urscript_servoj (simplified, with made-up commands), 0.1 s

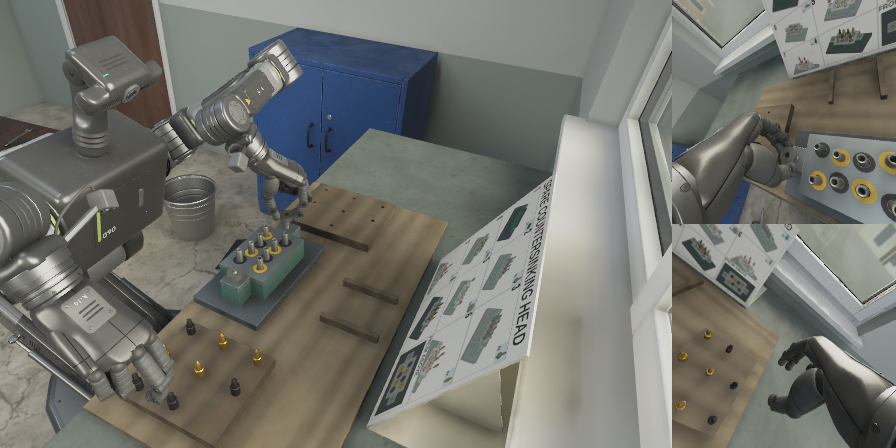R joints 141 63 -87 94 -91 91 -148, 552 -353 165, 0 0 -100, 100 -1 0, 47, tips 15 16 124, 24 78 126, 7 77 126, -10 40 66, -21 39 60. L joints 147 22 -98 104 94 -104 112, 502 83 109, 0 0 -100, -80 -61 0, 20, tips 15 -28 125, 25 -63 126, 7 -62 125, -10 -42 58, -22 -41 52. Torso joints 106. Base. Camera 875 -550 633, -31 74 -60, 91 42 5
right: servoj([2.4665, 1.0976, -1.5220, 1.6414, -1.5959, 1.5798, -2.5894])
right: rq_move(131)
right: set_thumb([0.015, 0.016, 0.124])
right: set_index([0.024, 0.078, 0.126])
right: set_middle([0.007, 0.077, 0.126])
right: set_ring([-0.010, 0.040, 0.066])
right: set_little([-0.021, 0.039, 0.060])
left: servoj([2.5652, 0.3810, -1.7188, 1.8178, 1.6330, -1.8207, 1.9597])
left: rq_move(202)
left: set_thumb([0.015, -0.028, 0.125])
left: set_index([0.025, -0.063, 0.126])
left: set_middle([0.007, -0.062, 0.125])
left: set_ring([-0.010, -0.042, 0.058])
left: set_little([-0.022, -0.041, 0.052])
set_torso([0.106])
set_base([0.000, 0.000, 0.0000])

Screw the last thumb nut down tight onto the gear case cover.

right: rq_move(129)
right: set_middle([0.007, 0.077, 0.125])
left: servoj([2.5562, 0.3827, -1.7236, 1.8295, 1.6255, -1.8145, 1.9711])
left: rq_move(242)
left: set_thumb([0.017, -0.038, 0.123])
left: set_index([0.023, -0.056, 0.124])
left: set_middle([0.007, -0.060, 0.124])
left: set_ring([-0.011, -0.042, 0.058])
left: set_little([-0.021, -0.041, 0.052])
set_base([0.000, 0.000, 0.0003])
